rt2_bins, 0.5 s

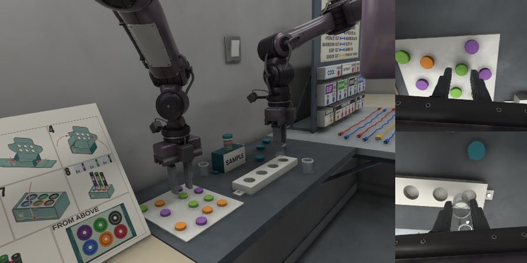R 394 -113 73, -1 0 -100, 17 -99 0, 29. L 489 200 35, 0 0 -100, -14 -99 0, 31. Base. Camera -10 601 324, 71 -67 -23, -70 -71 -9

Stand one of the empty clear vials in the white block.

0 127 222 128 129 128 131 195 128 128 128 128 128 128 183 128 128 128
